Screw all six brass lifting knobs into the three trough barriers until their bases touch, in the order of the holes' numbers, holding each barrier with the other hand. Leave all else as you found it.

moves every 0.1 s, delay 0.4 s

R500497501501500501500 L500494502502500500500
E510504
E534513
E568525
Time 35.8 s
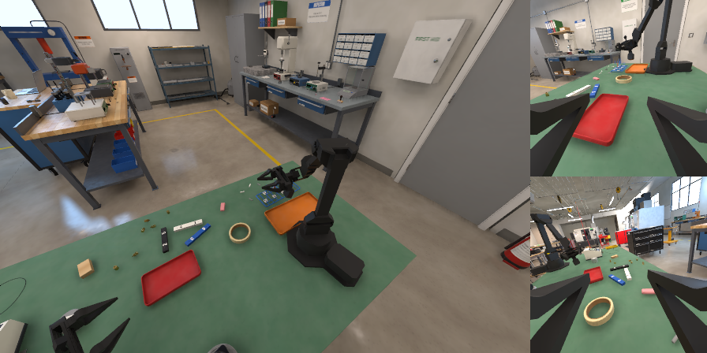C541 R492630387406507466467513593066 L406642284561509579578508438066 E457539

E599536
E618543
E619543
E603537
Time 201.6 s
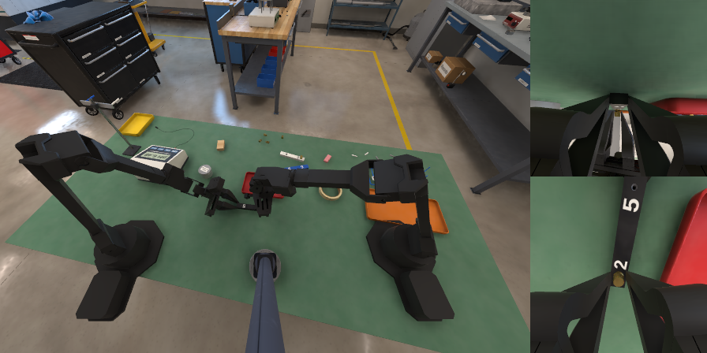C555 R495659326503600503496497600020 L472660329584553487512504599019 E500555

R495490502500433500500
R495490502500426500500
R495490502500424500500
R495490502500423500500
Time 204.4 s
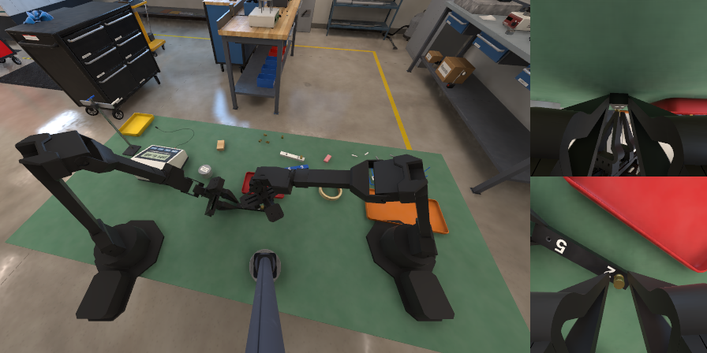C555 R495659327502600504582496557021 L472660329584553487512504599019 E500555

R496490501501498503479
hold
R496490501
hold
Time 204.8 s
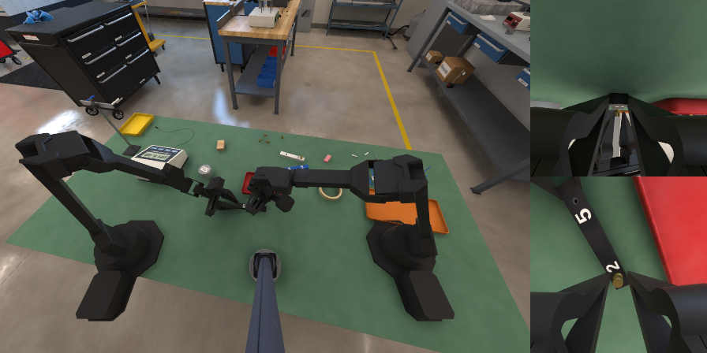C555 R495659327502600503550496587021 L472660329584553487512504599019 E500555

R497490501501513503500
R497490501501537504500
R497490501501560505500
R497490501501571505500
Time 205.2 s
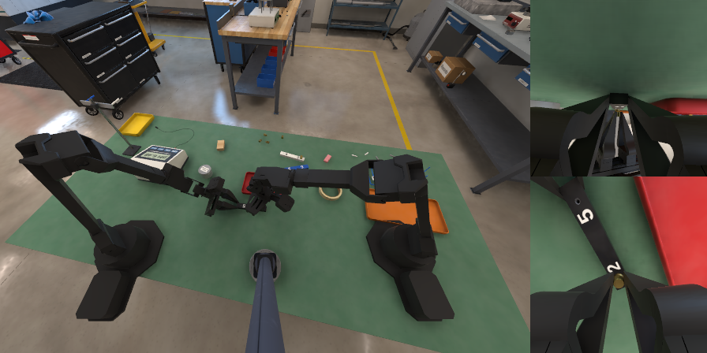C555 R495659327502600503549496587011 L472660330584553488512504599019 E500555

R497490501502575505500
R496490501502577505500
R496490501502578505500
R496490500502577506500
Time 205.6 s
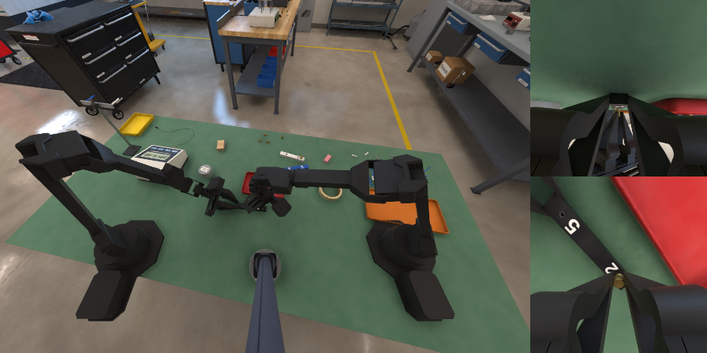C555 R495659327502600504574496567011 L472660330584553488512504599019 E500555

R496490500502576506500
R495490500502576506500
R495490500502577506500
R495490500502577506500
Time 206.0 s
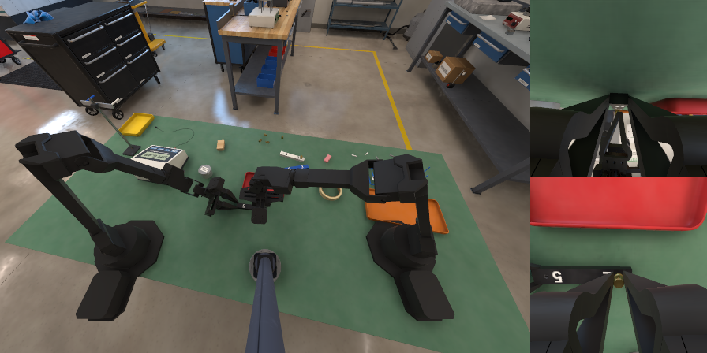C555 R495659327503600503599498484011 L472660330584553488512504599019 E500555

R495490501502577506500
R494490501502577506500
R495490501502576506500
R495490502502576506500
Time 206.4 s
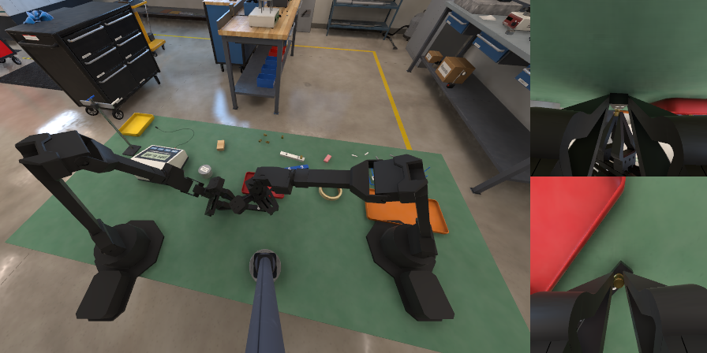C555 R495659327503600503550501413011 L472660330584553488512504599019 E500555

R495490502502576505500
R495490502502577505500
R495490503502577505500
R496490503502577505500
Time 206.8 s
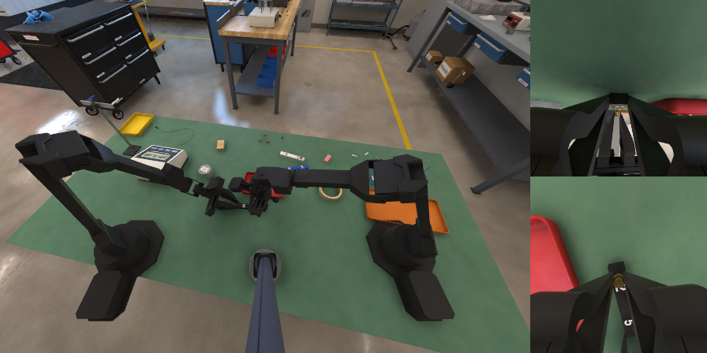C555 R495659326503600503463504407011 L472660330584553488512504599019 E500555

R496491503502578505500
R496491503502577505500
R497491503502577505500
R497491503502577505500
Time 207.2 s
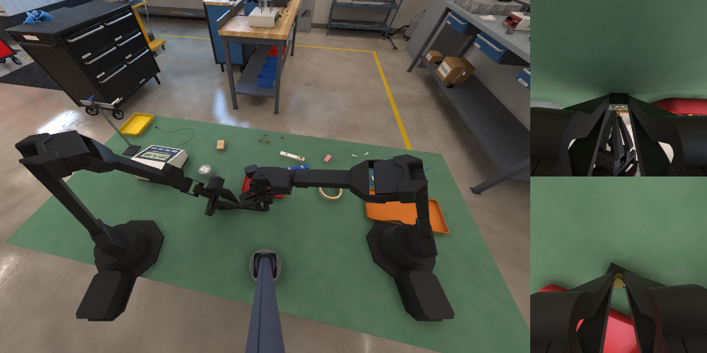C555 R495659326503600503405503470011 L472660330584553488512504599019 E500555

R497490502502577505500
R497490502502577505500
R498490502501564504500
R498490501501540503500
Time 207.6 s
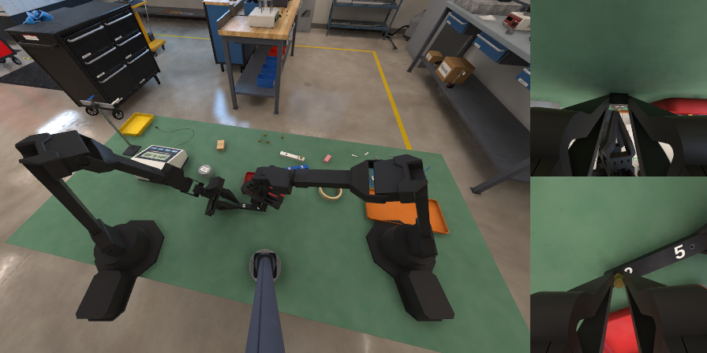C555 R495659326502600503417500556011 L472660330584553488512504599019 E500555

hold
R497490501501507502500
hold
hold
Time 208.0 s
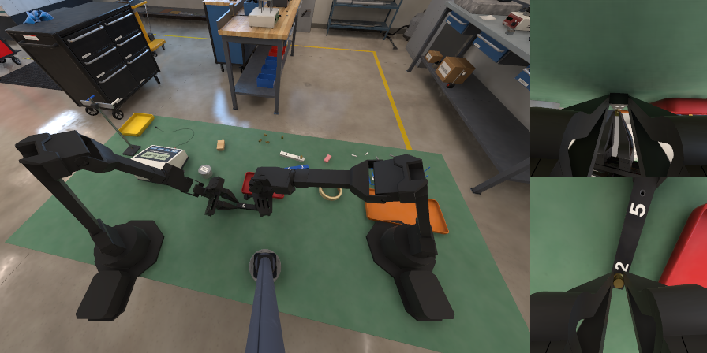C555 R495659327502600503489497599011 L472660330584553488512504599019 E500555

R497490501501501502510
hold
hold
hold
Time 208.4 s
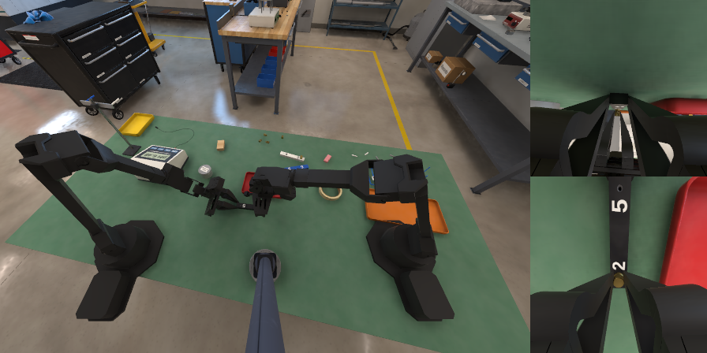C555 R495659327502600503505497600011 L472660330584553488512504599019 E500555

hold
hold
L501498502501500500517
hold
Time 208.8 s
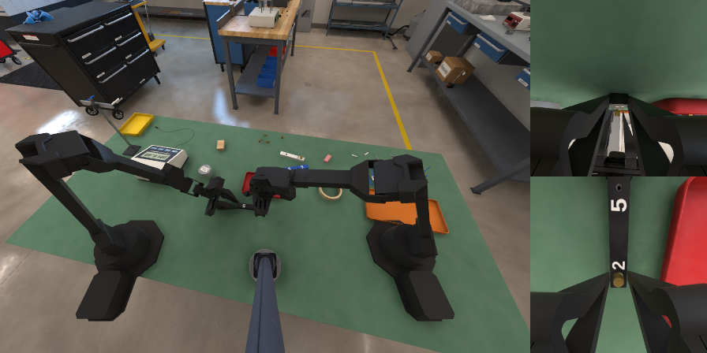C555 R495659327502600503505497600021 L472660330584553488512504599019 E500555

L501498501
hold
hold
hold
L498490500500500499500
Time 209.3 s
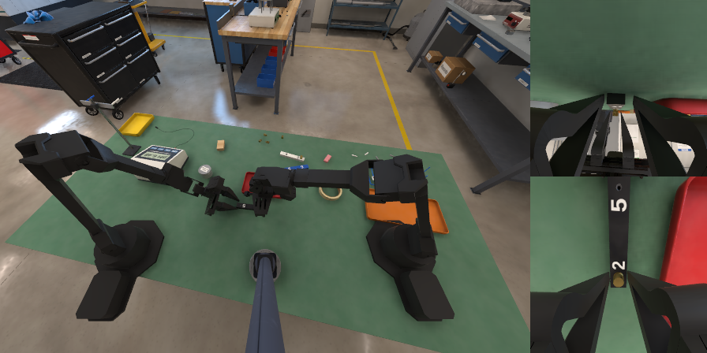C555 R495659327502600503505497600021 L472660331584553489511504599035 E500555

R496489501501500503500 L493482503501500498500
R495484501501500504500 L485473504
R494477502501500505509 L479465506502501497500
R493470502501499505500 L474458503505506499500
R493463502501496506514 L471453499509512502500
R492461503501486507500 L464453495515519508500
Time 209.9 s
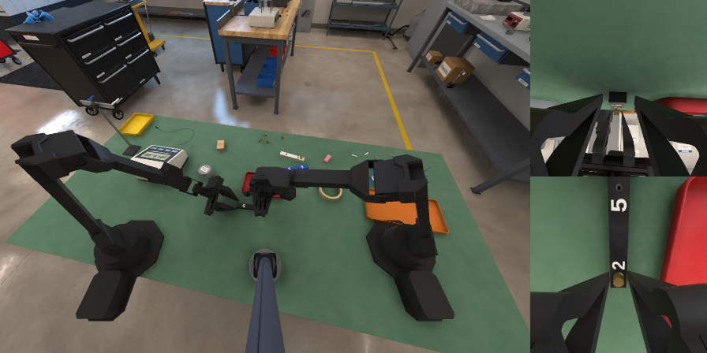C555 R495659327502600503505497600021 L471659330583554488512504599036 E500555

R493463504502474508500 L457457494519523515500
R491469505503459509500 L450462501524522521500
R490473505504446510503 L444467510527518526500
R490478504505438511500 L440470521529511528500
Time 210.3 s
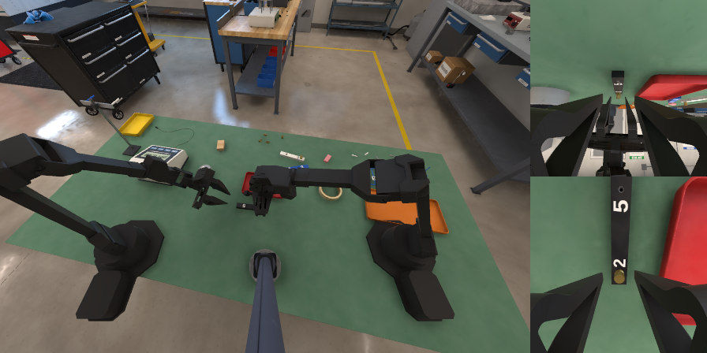C555 R495657326502600503502497600036 L462648330582555484518501598036 E500555

R489480503507435511500 L438471529530506529500
R489480504509434512500 L438469534529500528500
R489481504512433512500 L439467536528496526500
R489481504514433512500 L442463535527493523500
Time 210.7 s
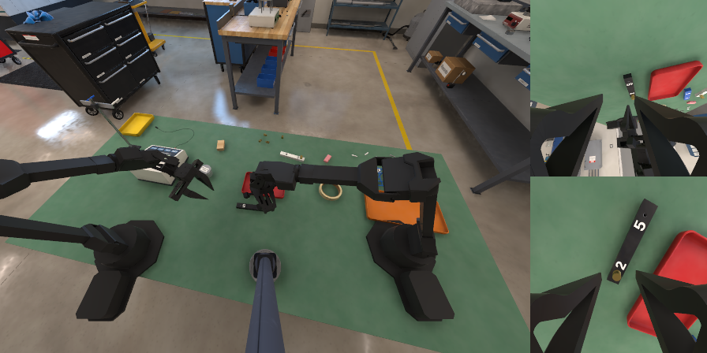C555 R493653326495600503455495589039 L447638329562576481541489591036 E500555

R489482504516434512503 L447462532525492519500
R489482504518435511500 L458465526521493514500
R490483505520436511500 L469470520516494510500
R490483505522437511500 L481478514
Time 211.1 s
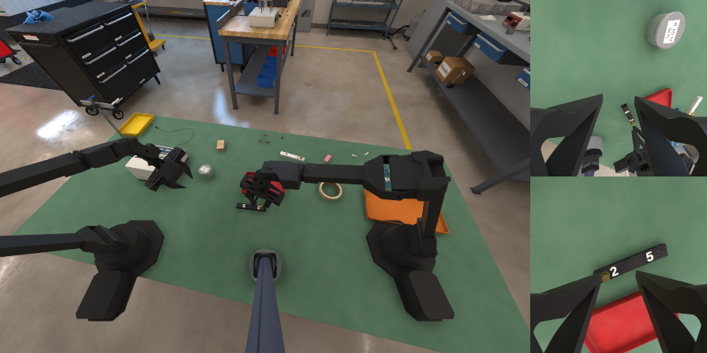C555 R490652326484599503406484531039 L427631338535594505547478585036 E500555

R491484506524437511500 L491484509507497502500
R491484506525439511500
R492485506525444510500
R493484506522456509500
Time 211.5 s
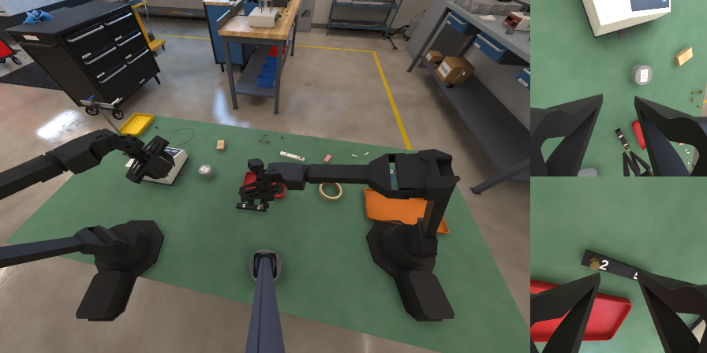C555 R488653327473596504414478454042 L414623344518595525546470584036 E500555

R494483505517468508500
R495483504511482506500
R496482504
hold
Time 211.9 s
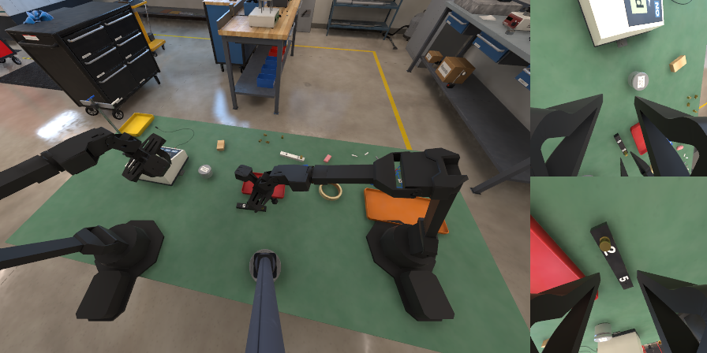C555 R486653327463593505467492406042 L412622345515595527545469584036 E500555

R497481504502499504500
hold
hold
R496492499501499503496
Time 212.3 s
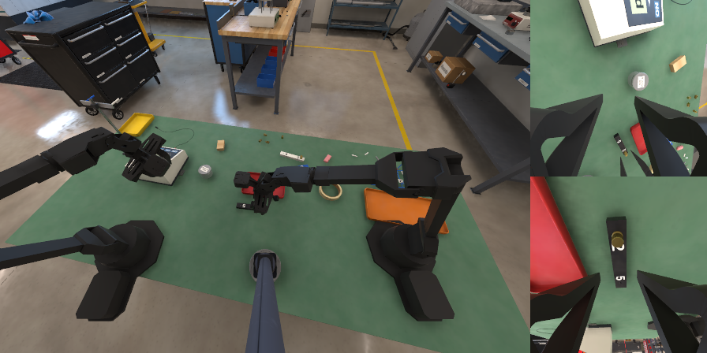C555 R485654328459591506488502401042 L412622345515595527545469584036 E500555

R494501496500499502493
R491507496
R490512496
R488510497501499503500
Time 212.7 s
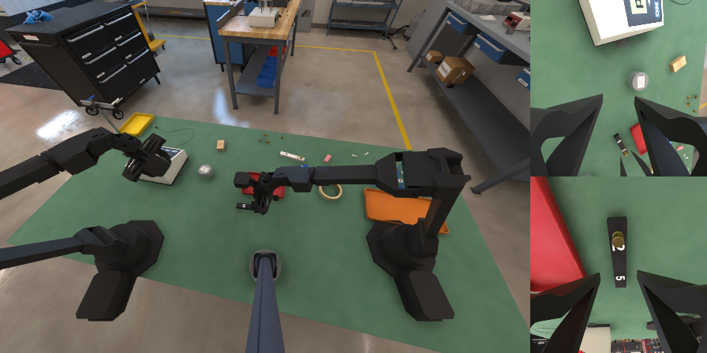C555 R485654328459591506489502401042 L412622345515595527545468584036 E500555

R487505499
R487501500
R489499500
hold
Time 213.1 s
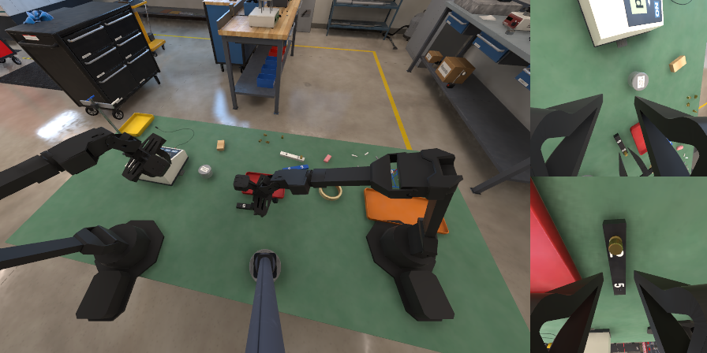C555 R485658327460591505489501401035 L412622345515595527545468584036 E500555

hold
hold
hold
R492489499501499503465
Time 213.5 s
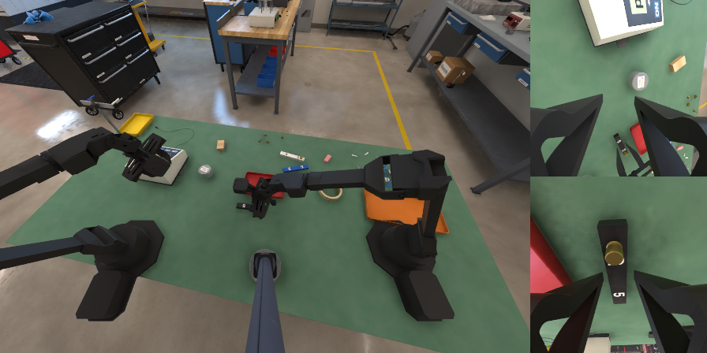C555 R484662327459591506489501401035 L412622345515595528545468584036 E500555

hold
hold
hold
hold
hold
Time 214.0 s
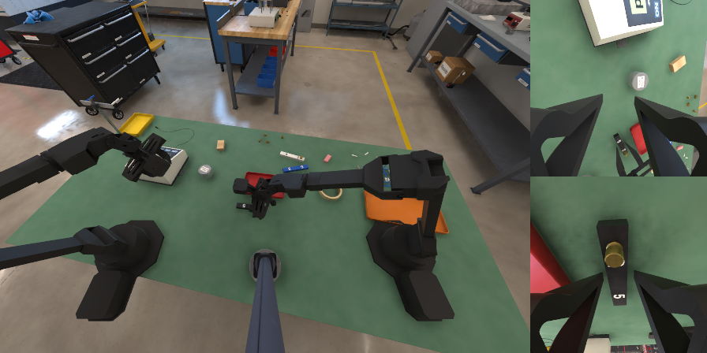C555 R483663327459591506489501401033 L412622345515595528545468584036 E500555

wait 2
R495478501
R498467503502500504500
R500452507502502504500
R500438512502505505500
R504431522501512501500
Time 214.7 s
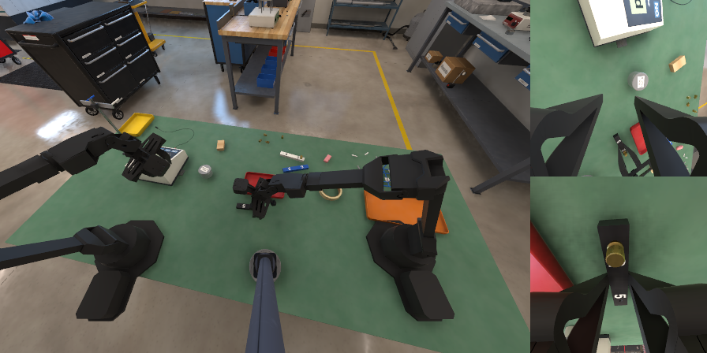C555 R483663327459591506489501401019 L412622345516595528545468584036 E500555

R507428533499520498500
R511433545497532492500
R514441555496542489500
R515449563495551489500
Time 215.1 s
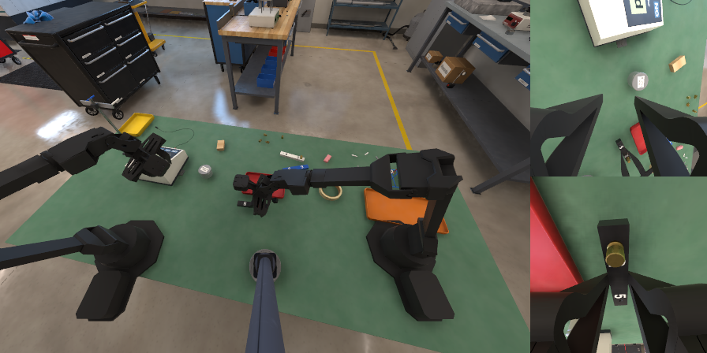C555 R485656328461592506487501401019 L412622345516595528545468584036 E500555

R515462567495556490500
R512474571498558496500
R510485573502557500500
R509499574507553504500
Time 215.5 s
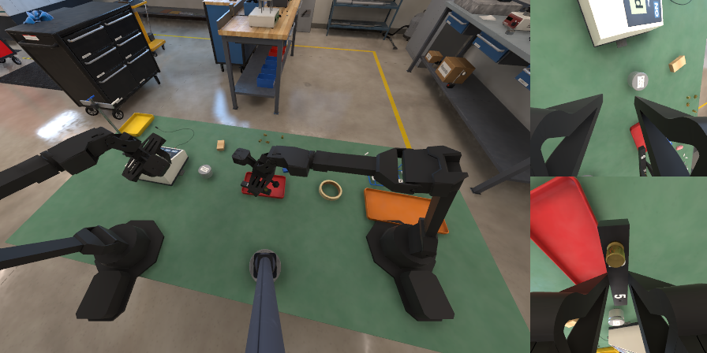C555 R489640340475596513453500412019 L412622345516595528545468584036 E500555

R510509574511547506500
R513516572515542506500
R517520568518537505500
R519523562518533503500
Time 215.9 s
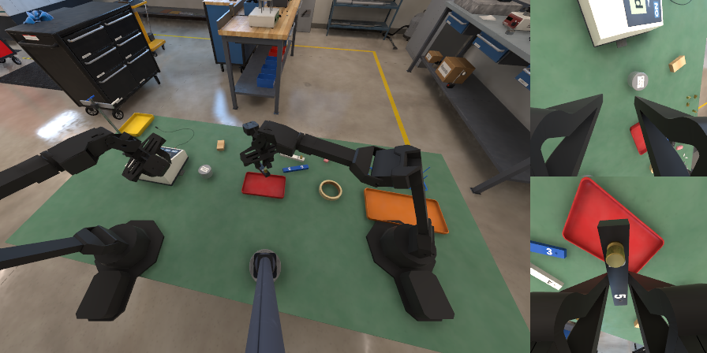C555 R493636361493598520410502457019 L412622345516595528545468584036 E500555

R519526554517527502500
R517529542513520501500
R514531532509513500500
R509526522
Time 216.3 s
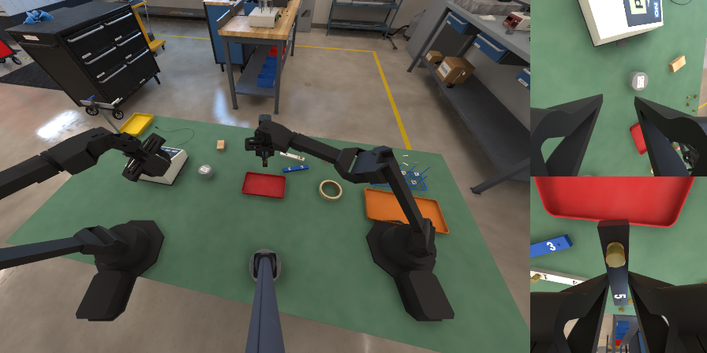C555 R498645382503594534400502504019 L412622345516595528545468584036 E500555

R505521514
R502511509
R501504506
hold
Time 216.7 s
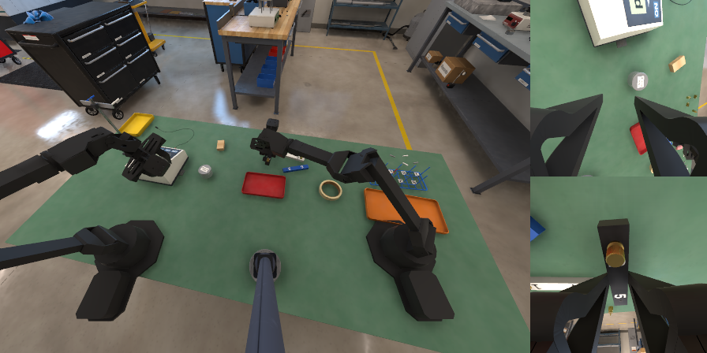C555 R504657393513589543403501526019 L412622345516595528545468584036 E500555

hold
R502500503
hold
R502500503500501500523
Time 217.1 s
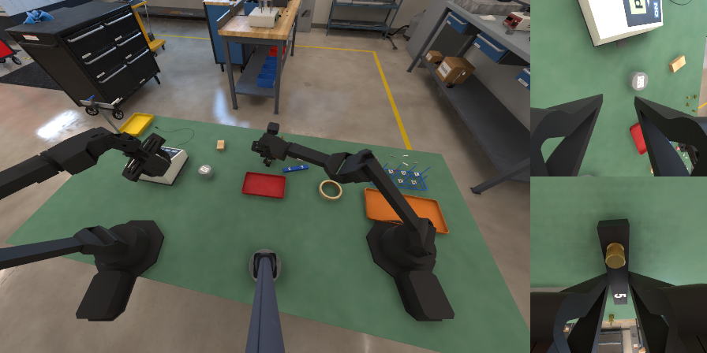C555 R504662396513589545404501526019 L412622345516595528545468584036 E500555

hold
hold
hold
hold
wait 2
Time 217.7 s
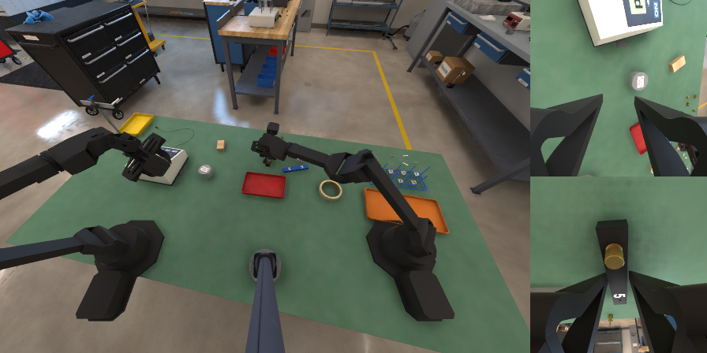C555 R503662396512588545403500526028 L412622345516595528545468584036 E500555

hold
R500481501501501502500
R496463500502500504500
R498449502502498504500
R499437507502495505497
R502429518502488506500
R508429530500480506496
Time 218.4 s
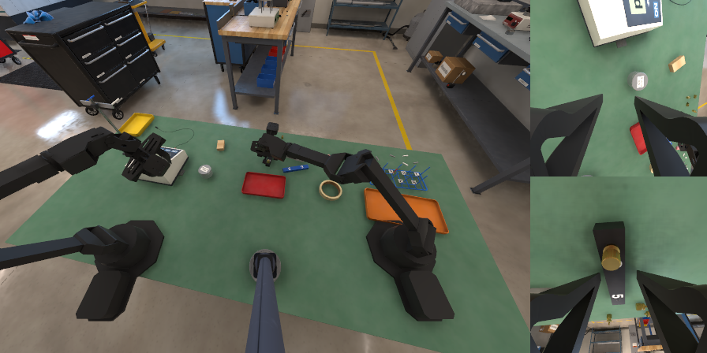C555 R503662395512588545403500526042 L412622345516595528545468584036 E500555

R519438543499471505500
R527448553500466505500
R532460558504463506500
R535472557507464506500
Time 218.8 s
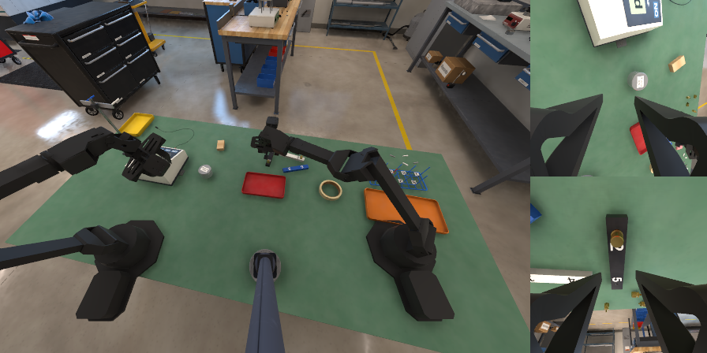C555 R503653395509590543401502517037 L412622345516595528545468584036 E500555

R533482552510467506500
R529486546512472506497
R522486536512479506500
R516483527511486505500
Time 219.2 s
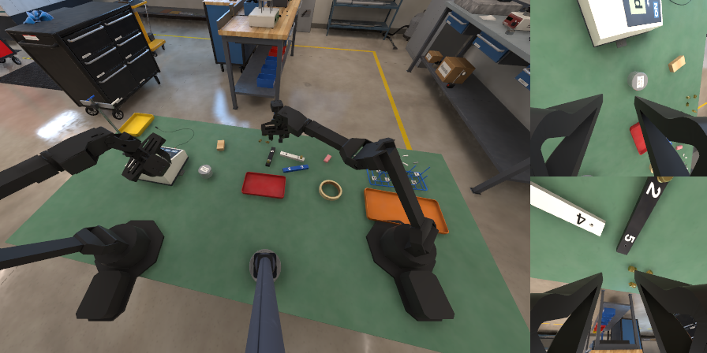C555 R511645410491591540403501477037 L412622345516595528545468584036 E500555

R508479516508492505500
R502475509
hold
hold
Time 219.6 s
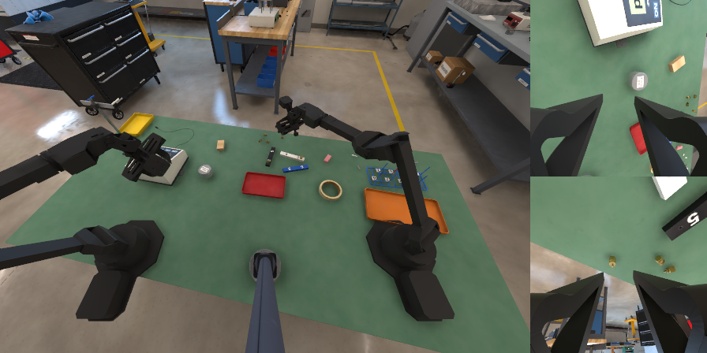C555 R521649424476588542415502448034 L412622345516595528545468584036 E500555

hold
hold
R494483504504499502497
R490493504504498501492
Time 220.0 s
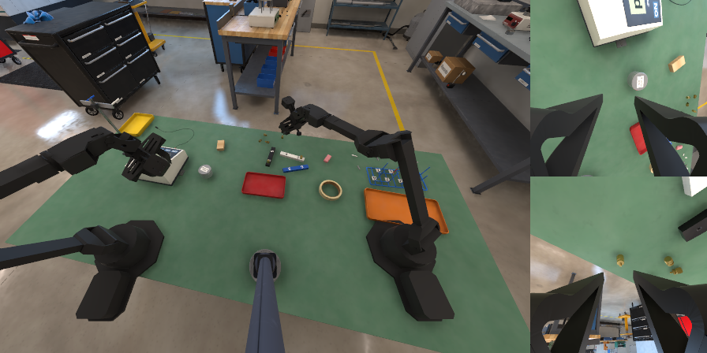C555 R523650426473587542417501444034 L412622345516595528545468583036 E500555

R487501506
R485509508503498501496
R485509508503498501500
R487505509
R490499509
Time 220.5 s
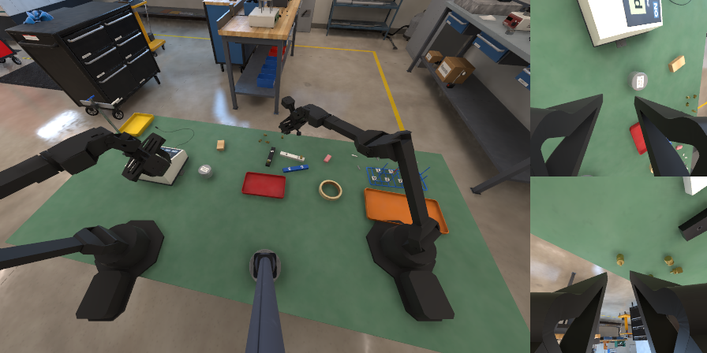C555 R523651426473586543417502444026 L412622345516595528545468583036 E500555

R491494508
hold
R493487505
hold
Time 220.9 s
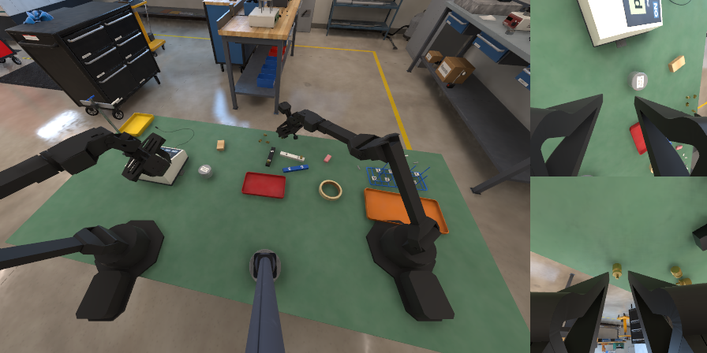C555 R520658427474587542418503443022 L412622345516595528545468583036 E500555

R494485504
R495485505
R497486507503500502500
R500487509502501501500
R501488510
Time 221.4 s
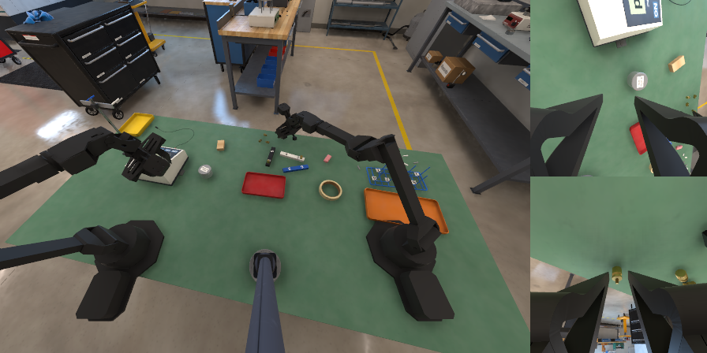C555 R519660428474587542418503443022 L412622345516595528545468583036 E500555

R501488510
hold
hold
hold
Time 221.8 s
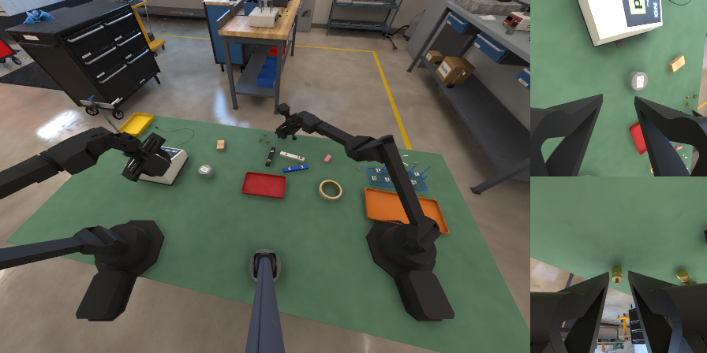C555 R519661429474587542418503443022 L412622345516595528545468583036 E500555

hold
R500485507503500502478
hold
hold
hold
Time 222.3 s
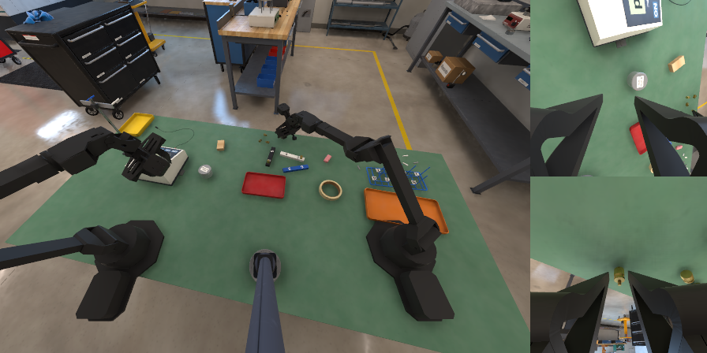C555 R519661429474587542418503443022 L412622345516595528545468583036 E500555

hold
hold
R501471505504500503500 L507490506503496497500
R501459503 L514487511503491495497
R497448494501502506500 L524479518505482490500
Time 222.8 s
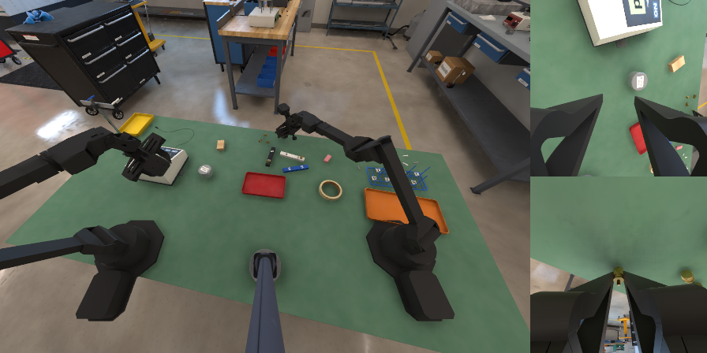C555 R520661430474587541418503443011 L412622345516595528545468583036 E500555

R491438482497503509500 L533472524506474486500
R484438467490506515500 L541466527506468481500
R477444453482508520500 L548462528506466478500
R471450442476510523500 L552461525505466476500
R468451435472510525500 L554460521504467474496
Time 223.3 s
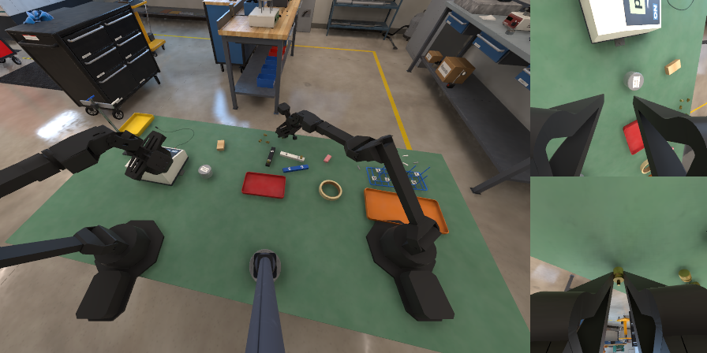C555 R520659429474588541418502443011 L414620347516594530535466587033 E500555

R468448434470511526500 L556460517503469472500
R469444434469511526500 L557460513502470470500
R472441436469510525500 L559460510500472469500
R474439437469509524500 L559460506499474468497
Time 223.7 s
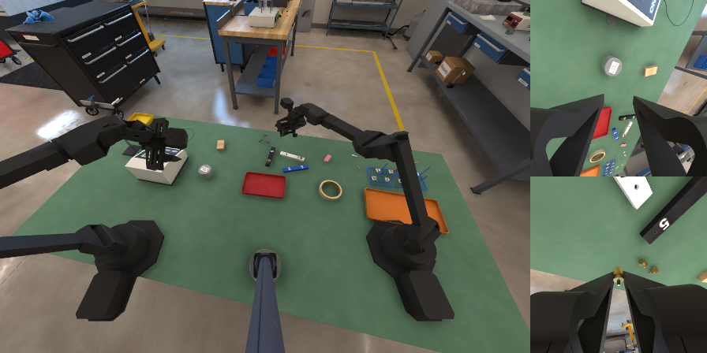C555 R516649417464589526414479453010 L427612355521589541491460591033 E500555

R476436437468509524500 L559461503497476467500
R478432438468508524500 L559461500496477467500
R481428440468508523500 L559461495494479466500
R484425442468507523500 L558461490493480466500
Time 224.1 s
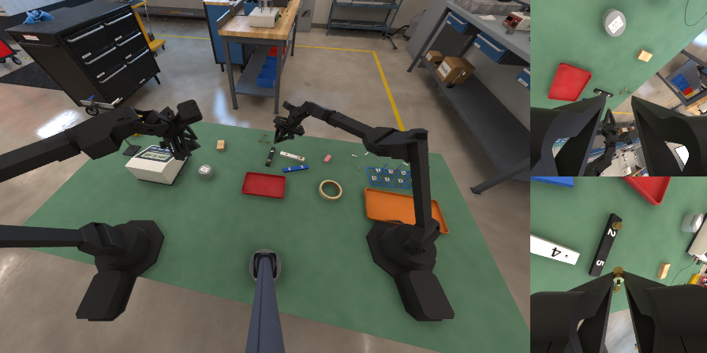C555 R508640396444583501419446478010 L444602359530581550447470580029 E500555

R488422446467506523500 L557460486491482465500
R492420449467505523500 L555459483490483465500
R497418453466504523500 L554459481488484465500
R502417456466504524500 L553460479487486466500
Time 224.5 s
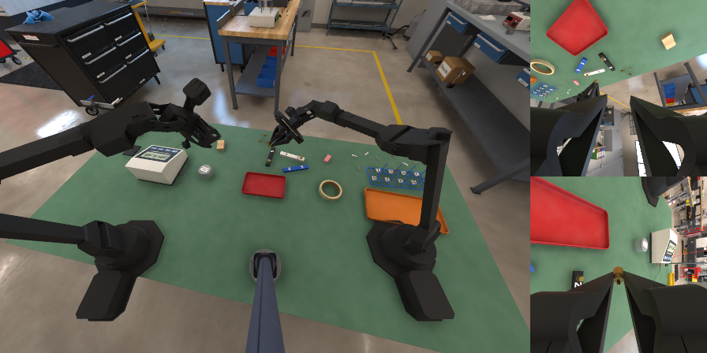C555 R501627378427565479433427511011 L461594359542572556421499561026 E500555

R506418460466503524500 L551464480488488469500
R508422464469502522500 L546470483489491473500
R509434472475501519500 L537479494493494480500
R509446479482501515500 L527487505496496486500
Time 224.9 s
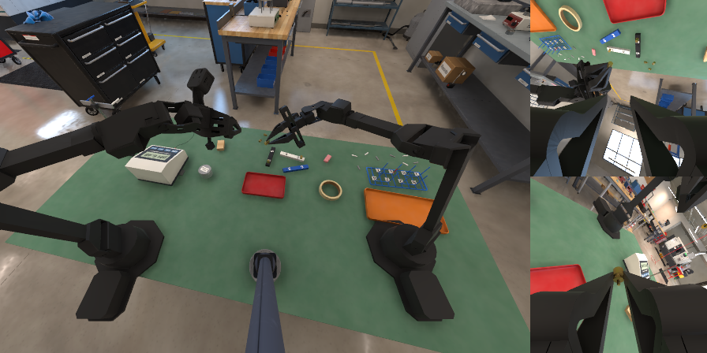C555 R498608363414537466451425545011 L478585354554562557416536540026 E500555

R507461486490500511500 L518491511
L512492511
L506490509
hold
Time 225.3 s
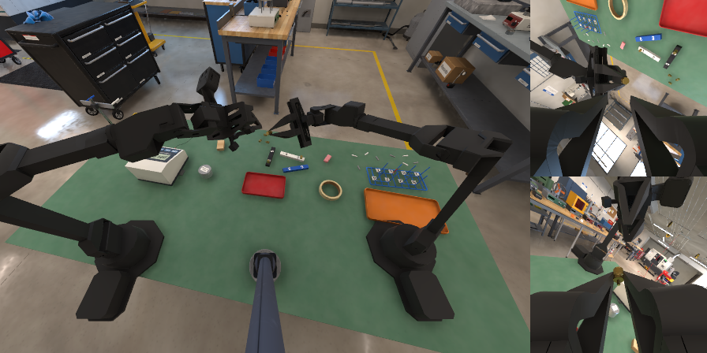C555 R500589353408504462467438572011 L493579349563554556426564522026 E500555

hold
hold
L502487503501499496500
L504488504
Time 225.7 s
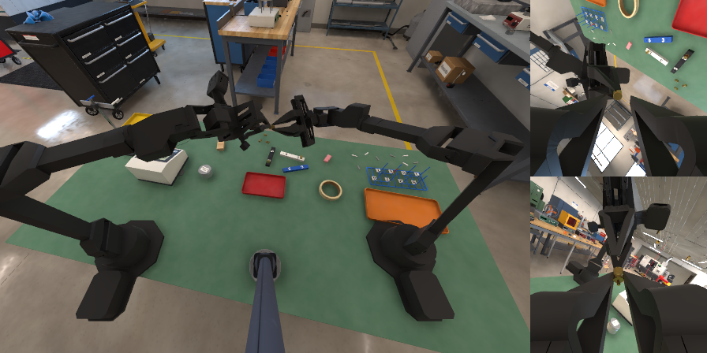C555 R501584351408494462472444578011 L497581351564552556429567519026 E500555

L507490505501500496500
L508490506
L508490506
L506489506
hold
